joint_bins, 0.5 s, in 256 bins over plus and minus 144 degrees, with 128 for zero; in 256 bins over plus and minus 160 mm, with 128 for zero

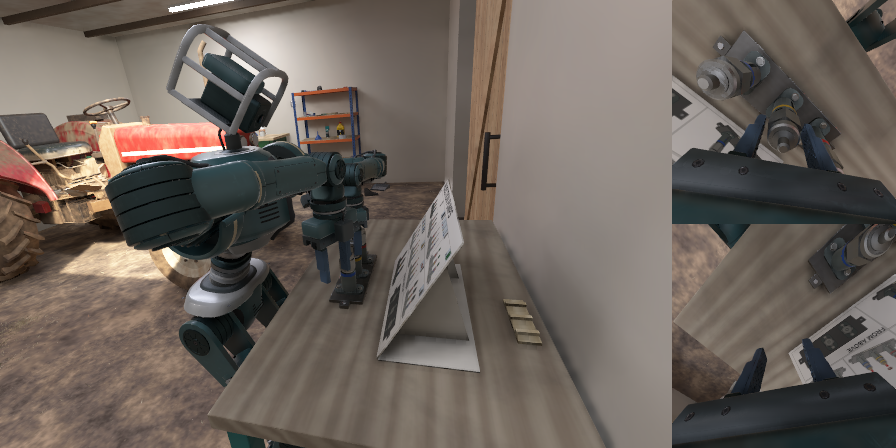R joints 122 52 -107 131 -70 84 102, 324 -177 172, 1 0 -100, 45 89 0, 51. L joints 83 34 -82 132 -91 96 130, 299 86 99, 0 -1 -100, -54 84 -1, 50. Torso joints 375. Base. Camera 510 -735 495, -28 89 -35, 96 27 -9

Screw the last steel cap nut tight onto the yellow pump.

128 128 128 128 128 128 128 118 128 128 128 128 128 128 131 76 128 128 128 128
